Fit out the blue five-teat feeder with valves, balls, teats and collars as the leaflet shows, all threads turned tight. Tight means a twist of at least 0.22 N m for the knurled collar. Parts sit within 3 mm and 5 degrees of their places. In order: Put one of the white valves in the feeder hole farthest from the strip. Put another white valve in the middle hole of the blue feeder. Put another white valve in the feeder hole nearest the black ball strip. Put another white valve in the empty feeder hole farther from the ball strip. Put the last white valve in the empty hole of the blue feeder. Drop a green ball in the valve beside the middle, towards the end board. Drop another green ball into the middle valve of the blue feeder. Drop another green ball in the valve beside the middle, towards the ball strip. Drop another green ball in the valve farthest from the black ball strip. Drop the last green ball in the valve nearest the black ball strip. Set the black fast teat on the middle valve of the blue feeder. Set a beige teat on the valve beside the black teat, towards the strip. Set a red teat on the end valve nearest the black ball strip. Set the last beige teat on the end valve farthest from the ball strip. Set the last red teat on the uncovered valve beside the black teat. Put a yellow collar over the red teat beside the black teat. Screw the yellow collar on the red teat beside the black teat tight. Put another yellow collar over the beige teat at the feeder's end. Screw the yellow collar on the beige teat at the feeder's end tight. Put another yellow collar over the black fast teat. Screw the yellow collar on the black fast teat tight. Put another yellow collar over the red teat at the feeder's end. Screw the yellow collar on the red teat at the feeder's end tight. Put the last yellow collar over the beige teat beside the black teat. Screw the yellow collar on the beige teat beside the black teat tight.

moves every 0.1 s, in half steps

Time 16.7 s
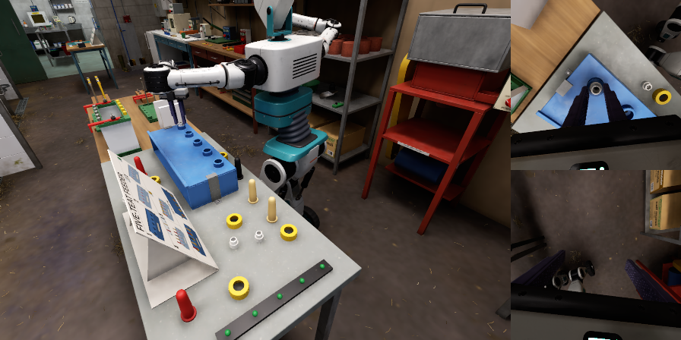C535 R539595682500600500596500528128e606546652 L399626541500600500599500490031e414555467

L489456464506468501500
L476478432510438501500
L467494412513418501500
L465502404512412504500
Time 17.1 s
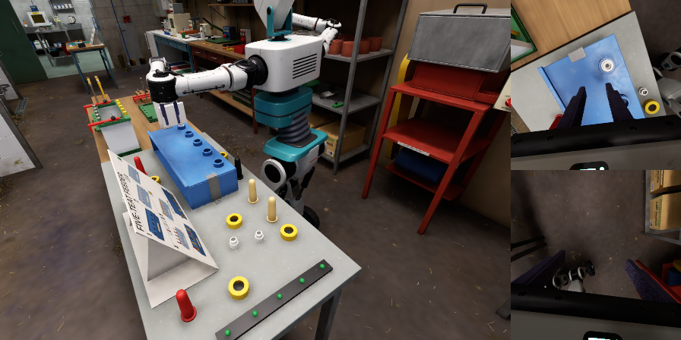C535 R539595682500600500596500528128e606546652 L394622526497600508592500538042e422558453

L465504401512410507500
L464504399511410510500
L462504399509410511500e571536440
L460504397506410513500e562538456
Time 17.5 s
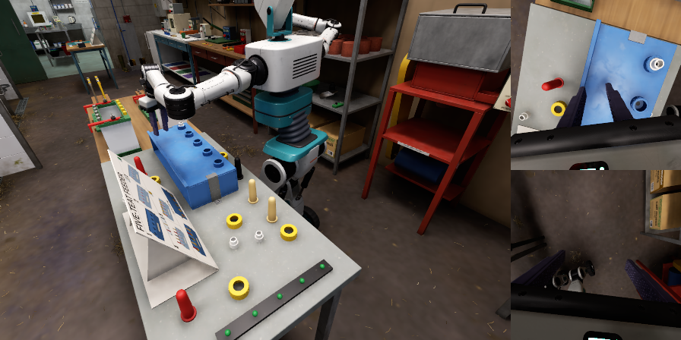C535 R539595682500600500596500528128e606546652 L386623503483598509547500588042e438566437

L461504394504410514500
L463504393502410515500
L463504391500410514500
L465502389497408514500e523508488
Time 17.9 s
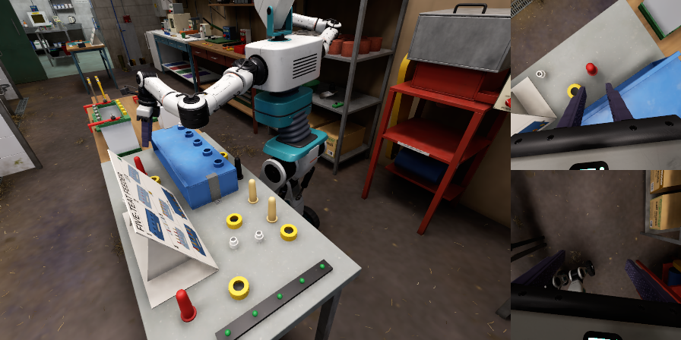C535 R539595682500600500596500528128e606546652 L378624480471596495481499598042e449571431

L467502388494408513500e508510497
L467502388491410513500
L470504389489410512500
L473506391488410510500
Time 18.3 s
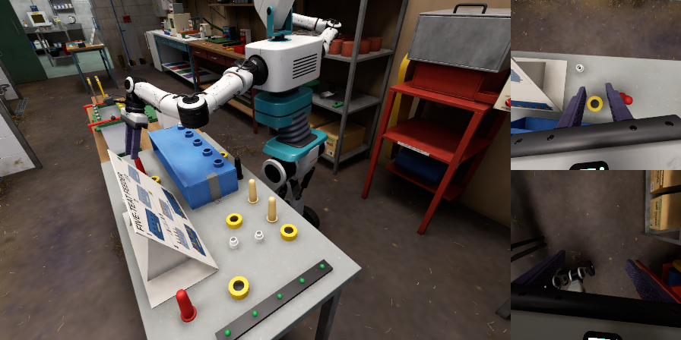C535 R539595682500600500596500528128e606546652 L371624455475592469423500563042e449571431

L477512401487410509500e457484522
L482524412484412505500e448484531
L485546424486428504500
L486566438489448502500
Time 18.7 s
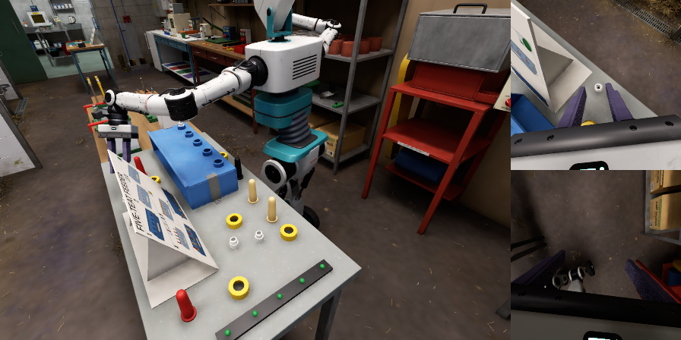C535 R539595682500600500596500528128e605546652 L367632436496587451400500509042e439567436

L492582458494472502500
L493584478
L497568492
L498546501
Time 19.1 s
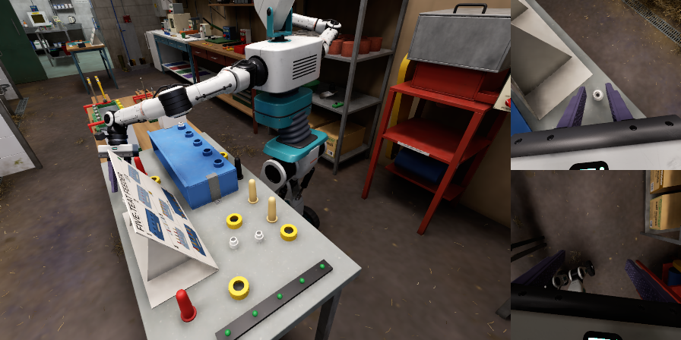C535 R539595682500600500596500528128e605546652 L366648432500586449400500501042e434565441

L499524503
hold
hold
hold
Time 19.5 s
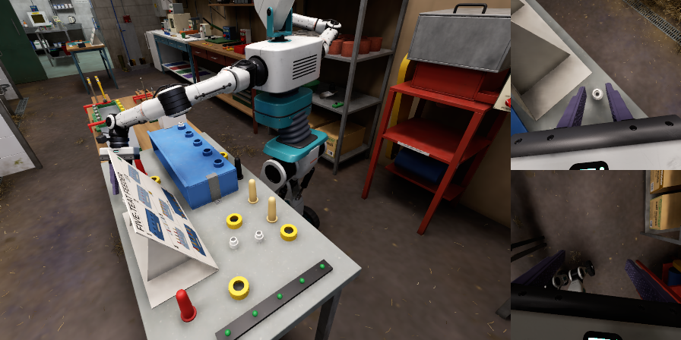C535 R539595682500600500596500528128e605546652 L366650432499586450400500501042e433565441

L500514500
L500528500
L500528500
L500522500
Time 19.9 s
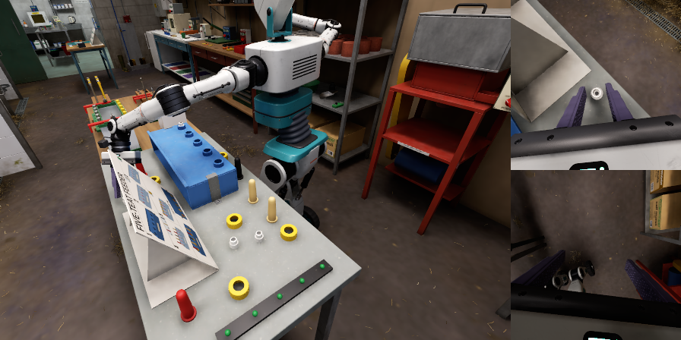C535 R539595682500600500596500528128e605546652 L366655432499586450400500502042e431565443

L500512500
hold
L500500500
L500500500500500500474
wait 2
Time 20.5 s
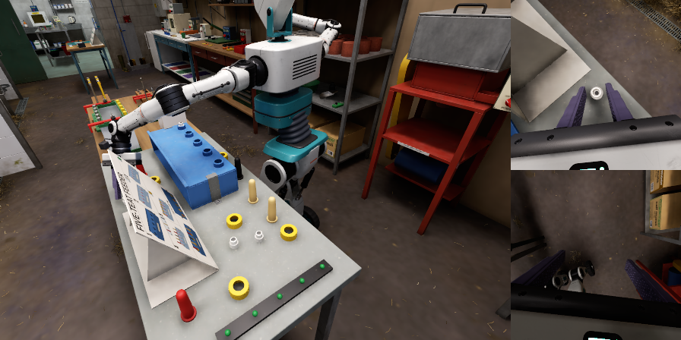C535 R539595682500600500596500528128e605546652 L366656432499586450400500502041e431565443

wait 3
L500500500500500500494
hold
hold
L500476500
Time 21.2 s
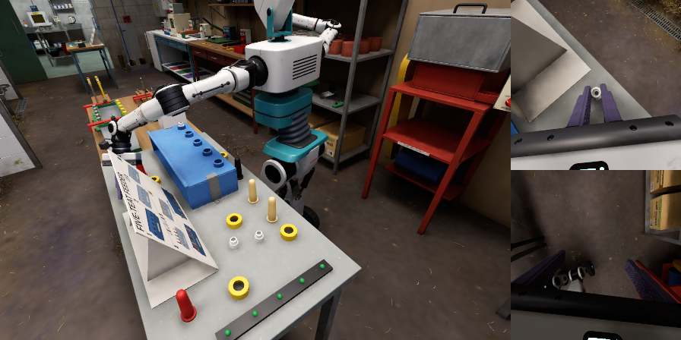C535 R539595682500600500596500528128e605546652 L366655432499586450400500502020e431565443

L500446504
L504416514
L509398525500502500500
L512400542499514498500
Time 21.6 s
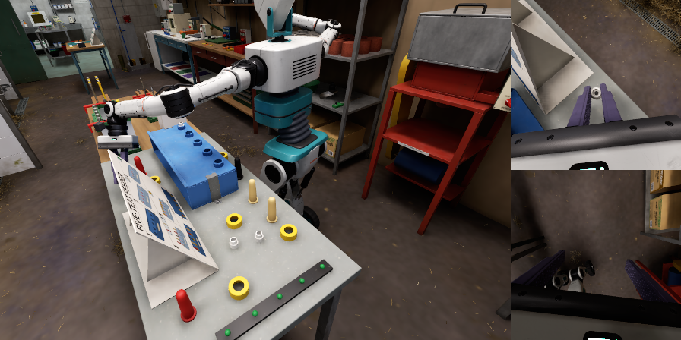C535 R539595682500600500596500528128e605546652 L367636436497587450400499504020e436565439

L513414558499528498500
L515434571499542498500
L518452584499552498500
L519466597499558498500e511510495
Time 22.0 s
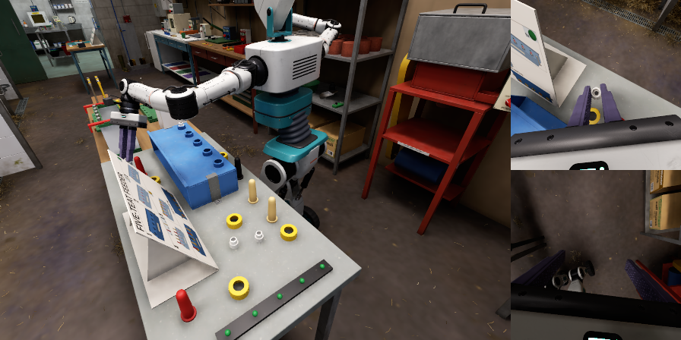C535 R539595682500600500596500528128e605546652 L371623453481586453407500537020e440566435

L523476606499558498500
L524480615502558499500
L527484616502558499500
L528484618502558499500
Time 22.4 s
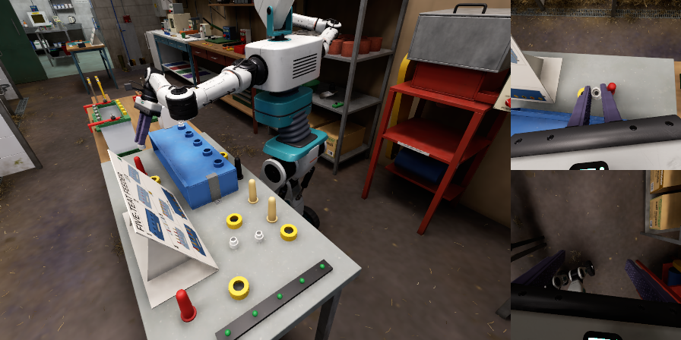C535 R539595682500600500596500528128e606545652 L376618477463586465432500573020e440566436

L528484618501558497500
L529484619501558497500
L527484620502558499500
L529484619502558499500
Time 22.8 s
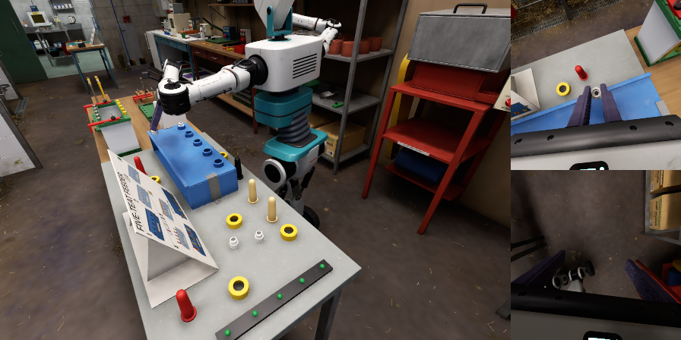C535 R539595682500600500596500528128e606545652 L382614503452586484470500595020e434563440

L530482618502558499500
L533482619500558500500
L533482619500558500500
L533482619502558499500
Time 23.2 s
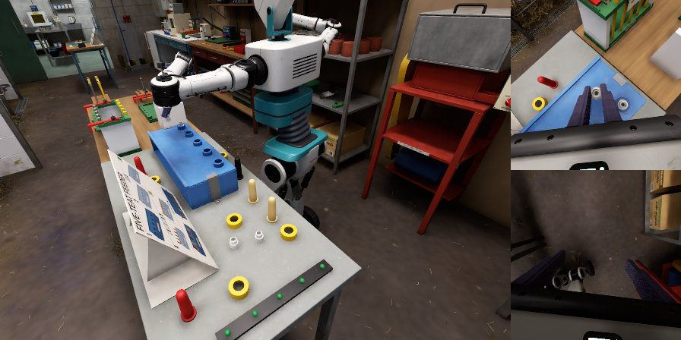C535 R539595682500600500596500528128e606545652 L389610529450586506513501599020e425560449

L532482617502558499500e468476547
L531484604502552499500
L525484588502542499500
L519490564502532499500
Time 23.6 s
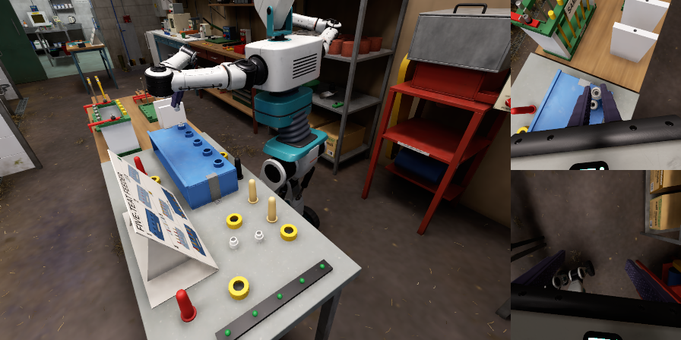C535 R539595682500600500596500528128e606545652 L396607551456587523547501588020e418555460

L511494540500520500500
L506496520500510500500
hold
hold
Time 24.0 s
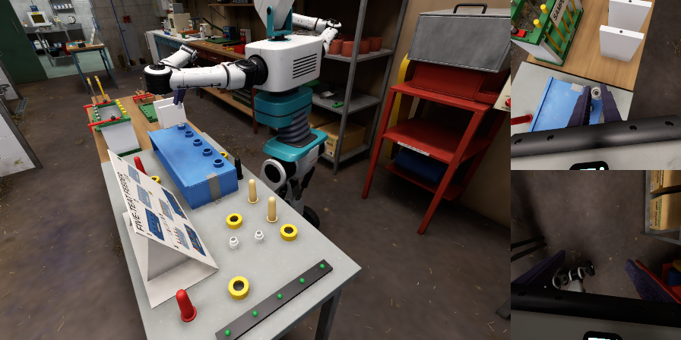C535 R539595682500600500596500528128e606545652 L397606555458587526553501585020e416554463

hold
hold
hold
L501502497
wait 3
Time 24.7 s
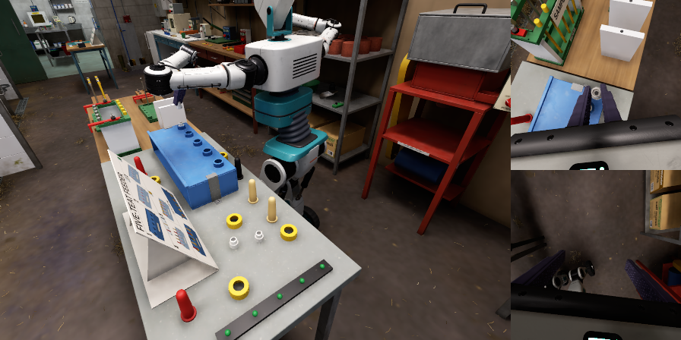C535 R539595682500600500596500528128e606545652 L397606554458587526553500585020e417554462

B499500502
B499500508
B500500517
B501500526
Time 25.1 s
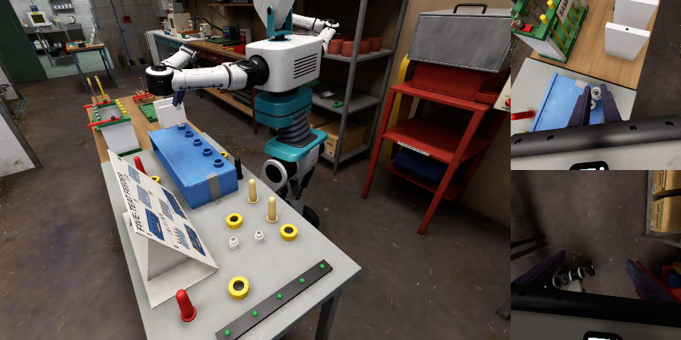C535 R534595682500600500595500532128e603546654 L396606549457587525550501586020e419554459

R497500499 B500500534
L499500498 B500500542
B500500550
R498500501 B500500557
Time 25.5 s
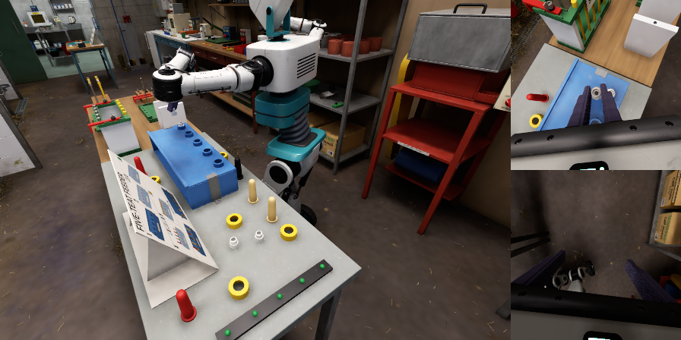C535 R514595681500600500590500544128e587545661 L395606530454587519538500593020e429554445

L500500500 B500500563
R499500498 B500500569
B500500573
L501500497 B500500576
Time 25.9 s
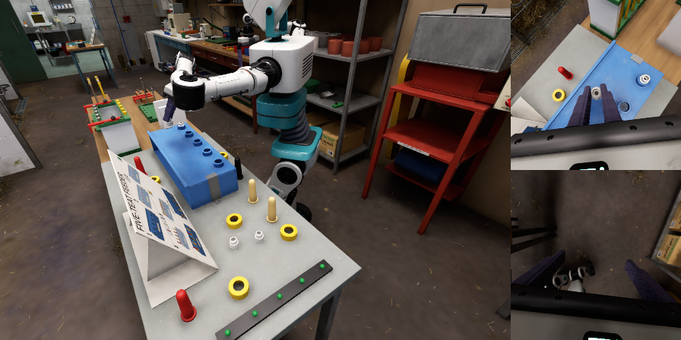C535 R483595672500600500578500562128e559545669 L400606500451587508517500598020e450554425

B500500578
B500500580
B500500581
B500500581
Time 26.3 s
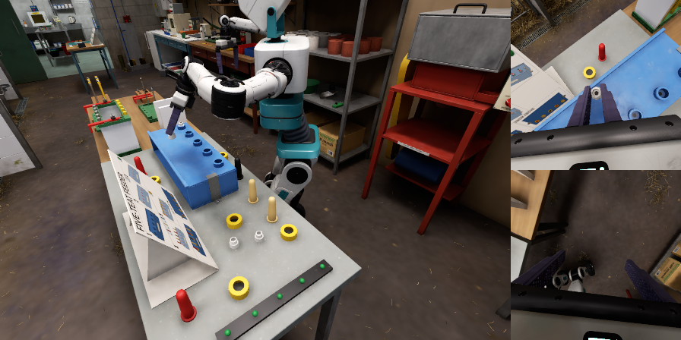C535 R450595655500600500561500580128e526545671 L412606468450587496493500600020e479555407

B500500579
B500500577
B500500574
B500500569
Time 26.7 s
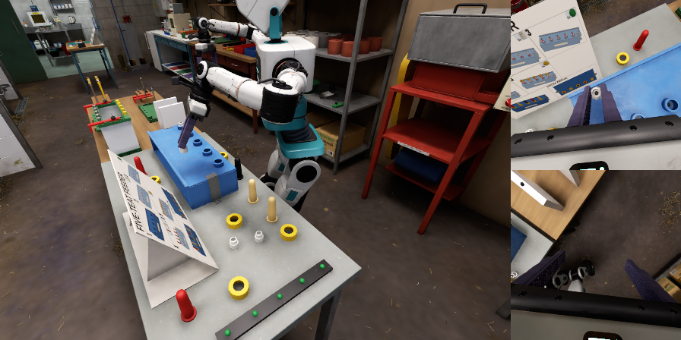C535 R424595632500600500540500591128e494545665 L431606441452587485470500595020e510555397

L498500501 B500500563
B500500558
B500500551
B500500544
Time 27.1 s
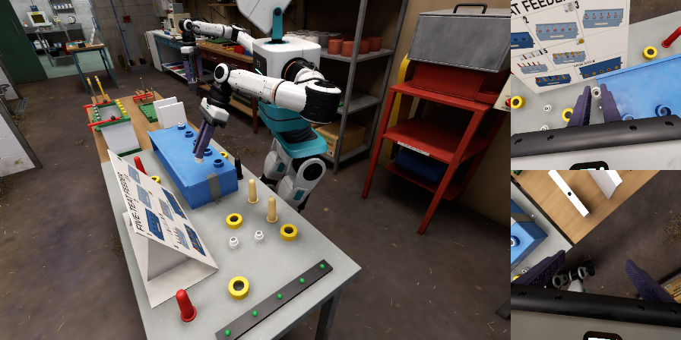C535 R409595612500600500524500597128e471545655 L448606425456587477454500589020e535554395

B500500536
R501500502 B500500527
L498500501 B500500518
R499500503 B500500510
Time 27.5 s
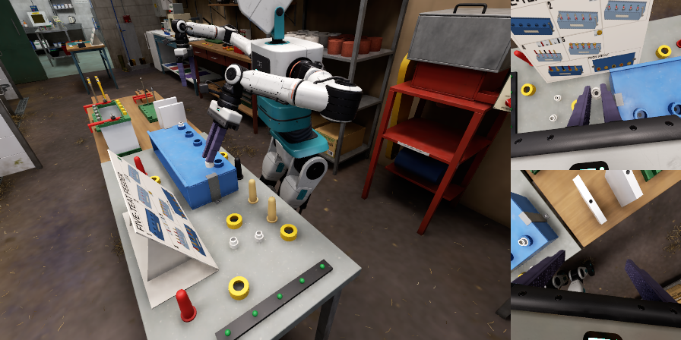C535 R404595603500600500517500599128e461545649 L456606418458587474448500585020e547554395

R499500503 L498500501
hold
hold
hold
hold
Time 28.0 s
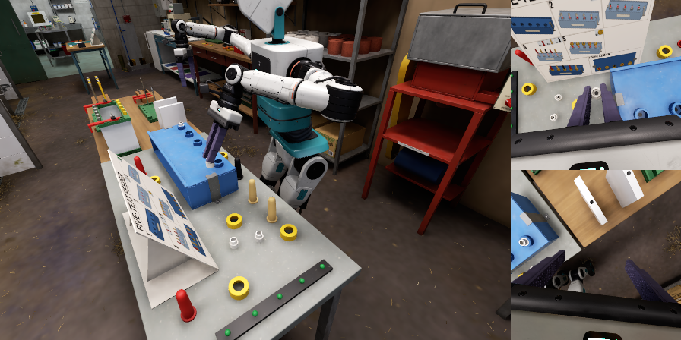C535 R404595603500600500517500599128e460545649 L456606418458587473448501585020e547554396

L495502525
L487506554
L480508584500502500500
L475510606
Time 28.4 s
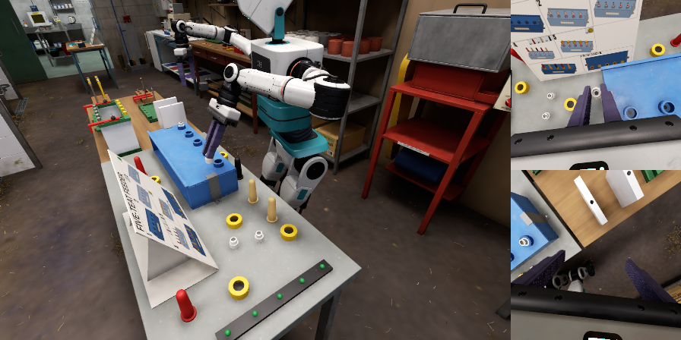C535 R404595603500600500517500599128e460545649 L453607429458587474448501585020e537552396

L472512620500502500500e375466530
L470512624500502500500
L470510624
L470512624503504501500
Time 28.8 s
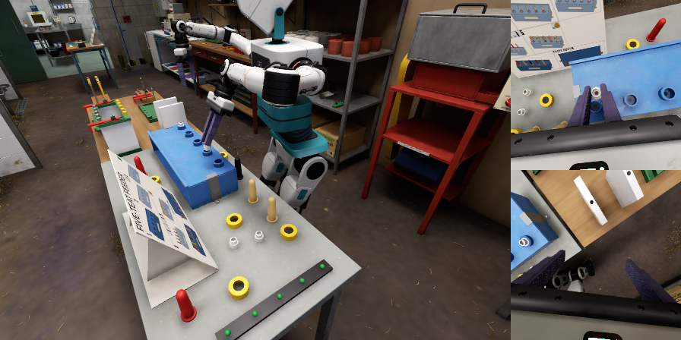C535 R404595603500600500517500599128e460546649 L447610455458587473449501586020e508546406

L471512623e386488585
L473512624e393490597
L471512625e403498605
L470512621501504502500e419504604
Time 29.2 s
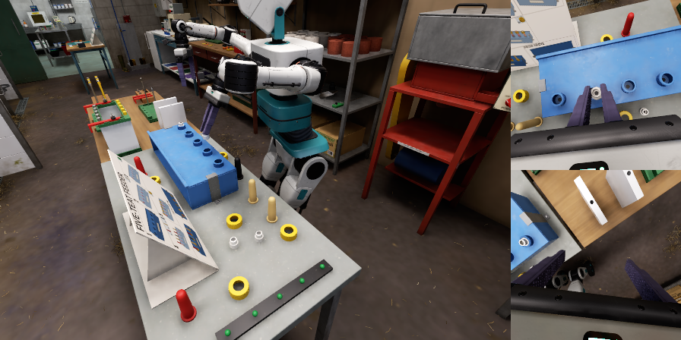C535 R404595603500600500517500599128e460546649 L441613482457587474450501586020e484545427

L475514606e439506594
L481518586e457510577
L488526552
L493530523502502499500
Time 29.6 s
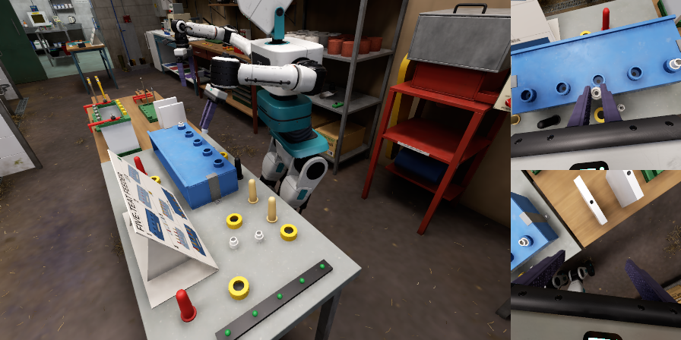C535 R404595603500600500517500599128e460546649 L437617501456586475451501587020e474547444

L497520507
L500508500
hold
hold
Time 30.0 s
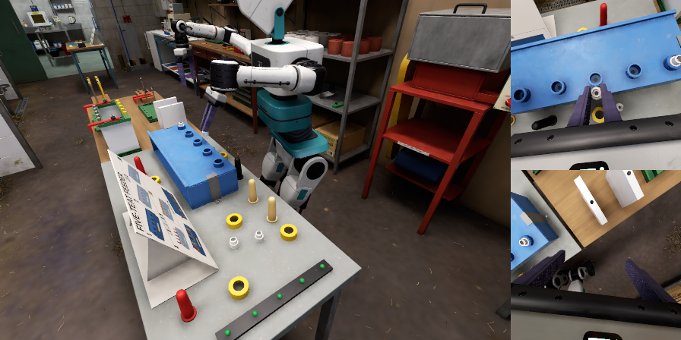C535 R404595603500600500517500599128e460546649 L436620502457587476451500587020e474548444

hold
hold
hold
L498498501
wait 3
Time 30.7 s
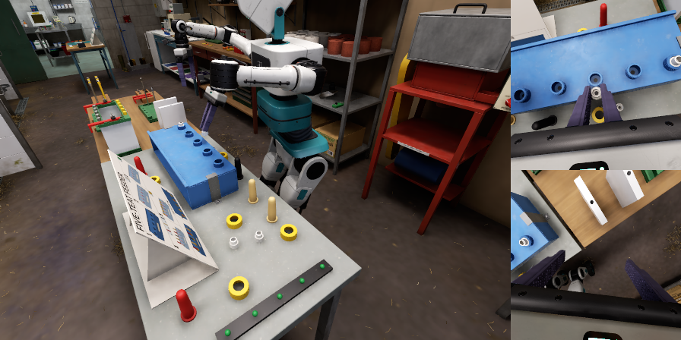C535 R404595603500600500517500599128e460546649 L436619502457587476451500587020e474548444

L484502489
L468502480
L462504477
L463506479
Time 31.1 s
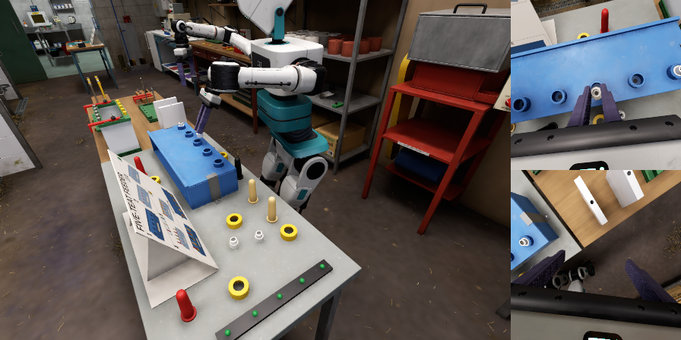C535 R404595603500600500517500599128e460546649 L430620498457587476451500587020e474549442

L474510486
L487514494
L494518499
L500520500
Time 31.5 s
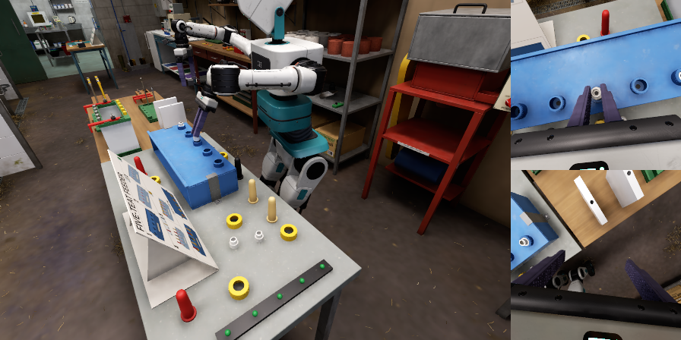C535 R404595603500600500517500599128e460546649 L427623496457587476451500587020e474551441

L501520502
L501520502
L500520500
L500516500
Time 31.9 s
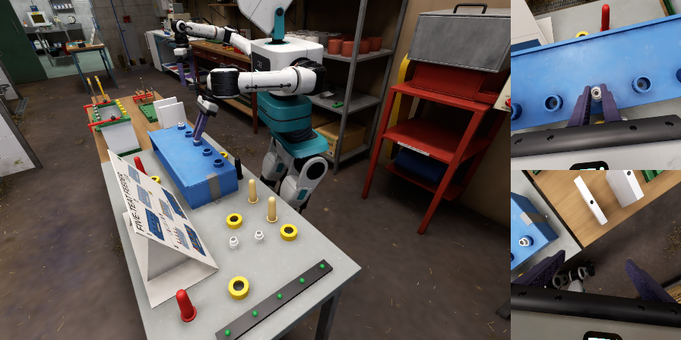C535 R404595603500600500517500599128e460546649 L427628497457587476451500587020e474553442

L500508500
L500502500
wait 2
L500500500500500500511
hold
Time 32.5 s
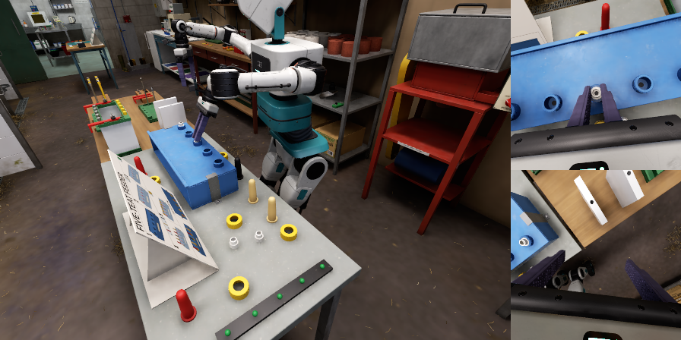C535 R404595603500600500517500599128e460546649 L427628497457587476451500587021e474554442

hold
hold
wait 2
L500476500
L503452493500500500511
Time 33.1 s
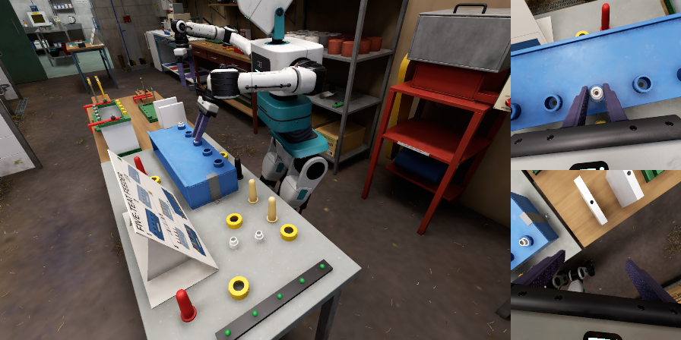C535 R404595603500600500517500599128e460546649 L427626497457587476451500587031e474553441

L511448462502496496500
L521458425505492492500e541474434
L527484397505490490500e557486411
L531506385507490488500e568504407
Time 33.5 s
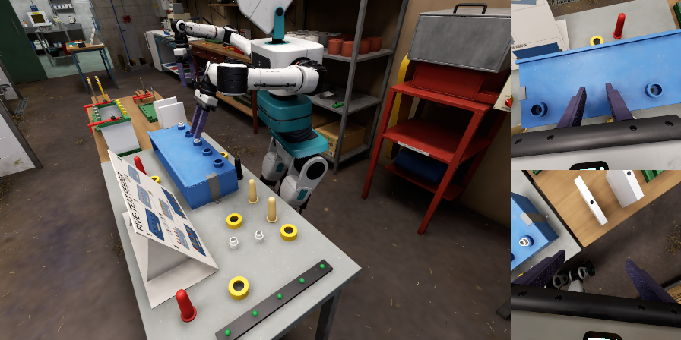C535 R404595603500600500517500599128e460545649 L431618482462589476447500585042e482548428

L535518380509488487500e578516407
L535518380509486487500e585516415
L540518380508488486500e590514426
L543518382509488487500e596516434
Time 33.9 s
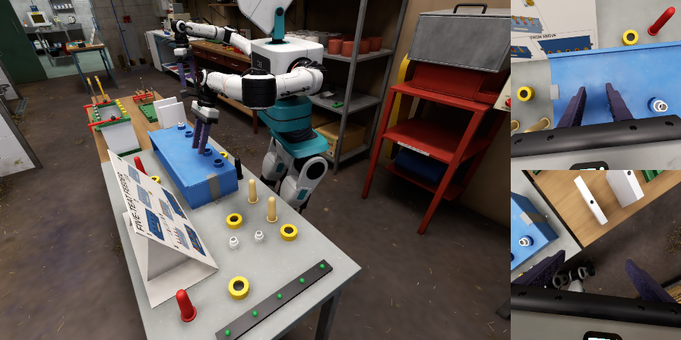C535 R404595603500600500517500599128e460546649 L439622456472594480440500580042e501551409

L550518385507486488500e598514442
L557518388507486488500
L563518394509488487500
L568516395510488489500
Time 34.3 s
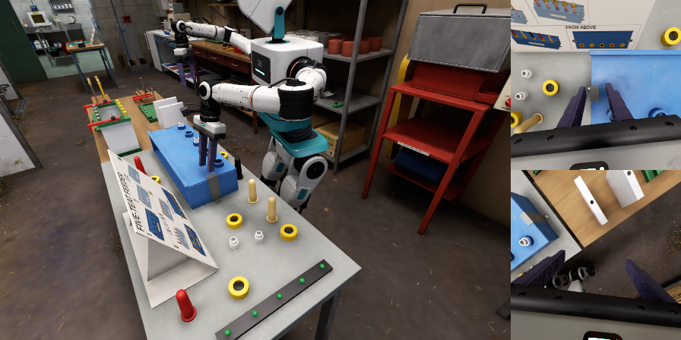C535 R404595603500600500517500599128e460545649 L451626432482597484433500574042e524555398

L573514399508488490500
L578516403508488490500
L581516408508490490500
L585516410508490490500
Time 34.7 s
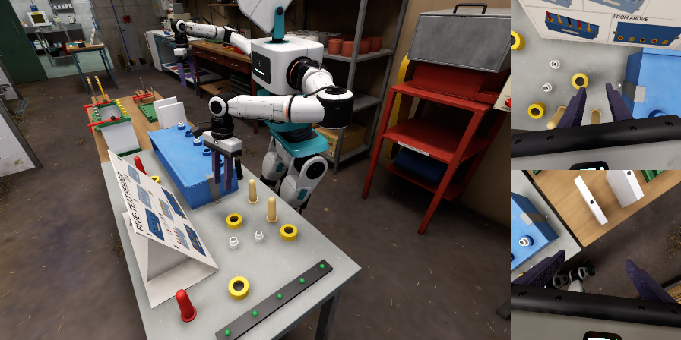C535 R404595603500600500517500599128e460545649 L468629410490599490427499568042e546559395

L588514411508488490500
L586516412508488490500
L583532418511488491500
L574550427511488491500
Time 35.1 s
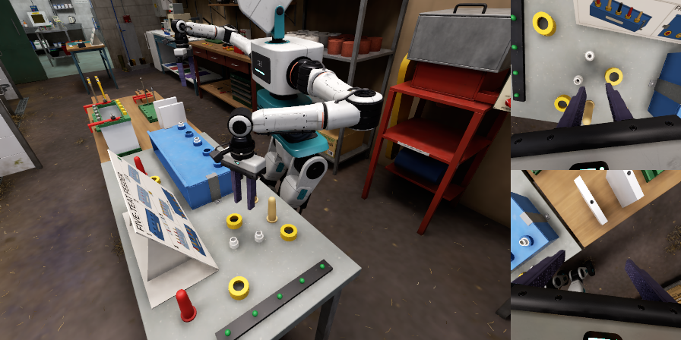C535 R404595603500600500517500599128e460545649 L487634391497600498421499561042e563561397

L552566448
L527574471
L511564488
L502544496
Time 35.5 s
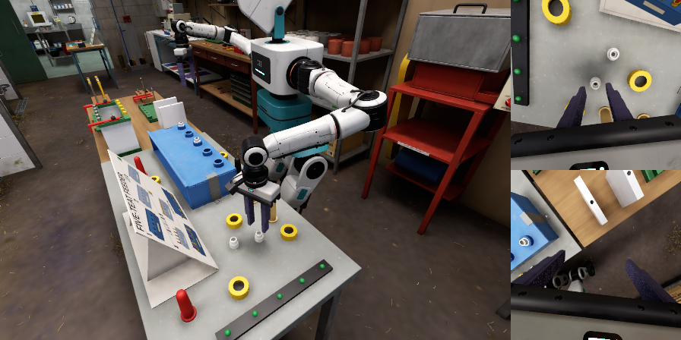C535 R404595603500600500517500599128e460545649 L495648383500600500419500559042e566562398

L500522500
hold
hold
hold
hold
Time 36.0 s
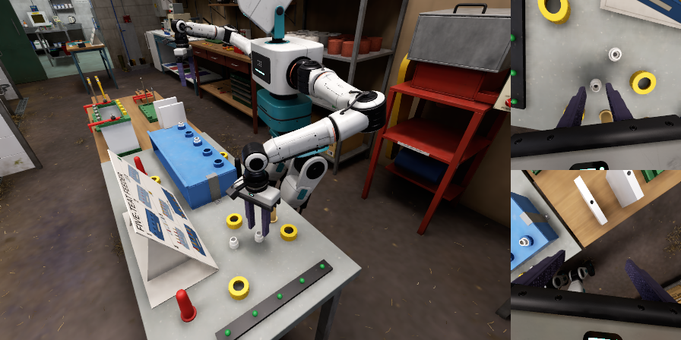C535 R404595603500600500517500599128e460545649 L495651383500600500419500559042e565563398

L500514500
L500526500
L500528500
L500522500
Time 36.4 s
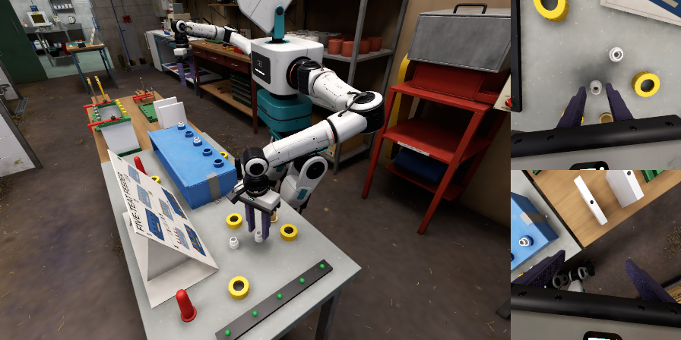C535 R404595603500600500517500599128e460545649 L495655383500600500419500559042e564563398

L500512500
hold
hold
L500500500500500500473
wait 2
